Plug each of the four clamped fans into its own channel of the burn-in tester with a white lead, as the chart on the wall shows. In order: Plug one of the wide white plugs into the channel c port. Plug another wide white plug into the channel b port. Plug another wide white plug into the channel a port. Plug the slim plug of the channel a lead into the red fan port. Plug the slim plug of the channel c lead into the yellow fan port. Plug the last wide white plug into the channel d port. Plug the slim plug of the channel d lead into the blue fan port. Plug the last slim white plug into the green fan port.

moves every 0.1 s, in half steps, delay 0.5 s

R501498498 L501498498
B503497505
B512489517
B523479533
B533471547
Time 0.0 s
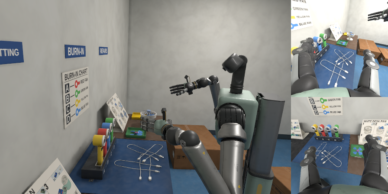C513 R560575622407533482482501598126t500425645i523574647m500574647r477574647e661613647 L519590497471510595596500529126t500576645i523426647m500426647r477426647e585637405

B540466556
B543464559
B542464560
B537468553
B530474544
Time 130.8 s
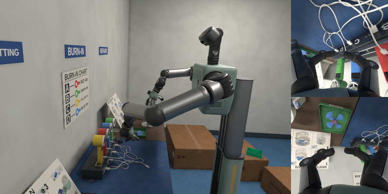C513 R510616656455589489523500403022t500479629i523602629m500519631r477602629e610541692 L473650558485590541413508451019t500519629i523399630m500483630r477402634e517569462

L536510478500582500500
L536512481500582500500
L536512481500580500500
L536514481500582500500
L536516481499582502500e492472592
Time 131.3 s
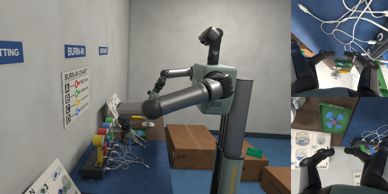C513 R510616656455589489523500403022t500479629i523602629m500519631r477602629e610541692 L485652552519590539404509526019t500519629i523398630m500483630r477399630e513562467

L536518481499584502500
L536518481499582502500
L536520481500582500500
L535522480500580500500
L534526481499578502500
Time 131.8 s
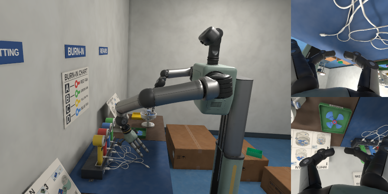C513 R510616657455589489523500403022t500479629i523602629m500519631r477602629e610541692 L494656546541590515450509586019t500519629i523398630m500483630r477399630e508555486

L531530484499572502500e514508553
L526528488500562500500e513518534
L522526489500548500500
L516522490500534500500
L511514493500520500500e506514508
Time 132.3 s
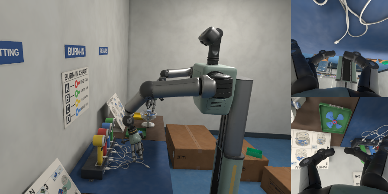C513 R510616657455589489523500403022t500479629i523602629m500519631r477602629e610541692 L504662541539590481525509596019t500519629i523398630m500483630r477399630e509550506

L507506495
hold
L501500498502500501500
L503500500
hold
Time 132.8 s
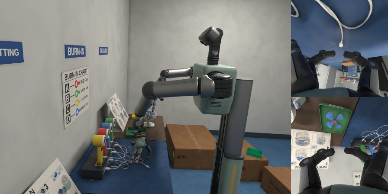C513 R510616656455589489523500403022t500479629i523602629m500519631r477602629e610541692 L509670538524590464570510571019t500519629i523398630m500483630r477399630e512552515

hold
L503506497
L503514497499498502500
L504524498497496500500
L504530498498496499500
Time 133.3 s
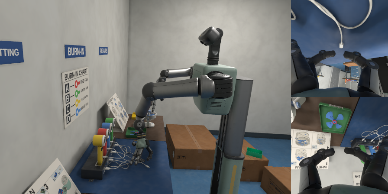C513 R510616656455589489523500403022t500479629i523602629m500519631r477602629e610541692 L510671537523590463573509568019t500519629i523398630m500483630r477399630e512553514

L504526498500496500500e510536503
L504520495e507532498
L504514495e506520502
L503510497
hold
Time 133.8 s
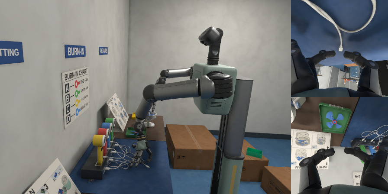C513 R510616656455589489523500403022t500479629i523602629m500519631r477602629e610541692 L510675537523590462571510569019t500519629i523398630m500483630r477399630e513556516

hold
L500504497t500501502
hold
Lt500502503
hold
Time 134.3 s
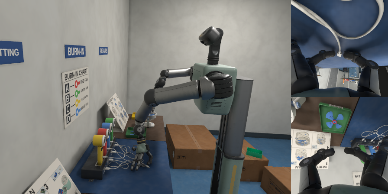C513 R510616656455589489523500403022t500479629i523602629m500519631r477602629e610540692 L511679537524590463570510570018t500518627i523398630m500483630r477399630e515562516

hold
L497500497t500502503
L496496499t500501502m500501500r500499499
L496498499t500496501m500505500
L498502499t500495500
Lm500505500
L501502496t500497500m500505500r500498498
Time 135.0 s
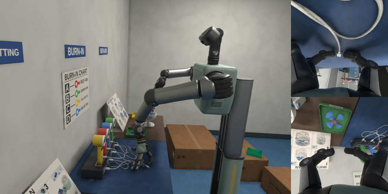C513 R510616656455589489523500403022t500479629i523602629m500519631r477602629e610540692 L511679537524590463571510570018t500518628i523398630m500483630r477399630e515562515

Lt500497500m500505500
L501502496m500505500
Lt500502501m500501500
Lt500499499i500501500m500504497r500498498
L501500496t500497498i500504503m500508494r500502501
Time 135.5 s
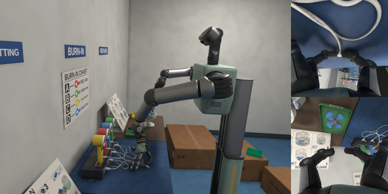C513 R510616657455589489523500403022t500479629i523602629m500519631r477602629e610541692 L510679537524590463571510570009t500515628i523398630m500488630r477399631e515562516

L503498497t500495497i500506505m500510493r500505504
L503494497t500495498i500506505m500510494r500506505
L503492497i500506505m500509495r500505503
Lt500497499i500506505m500506498r500503502
Li500507505m500504498r500501501
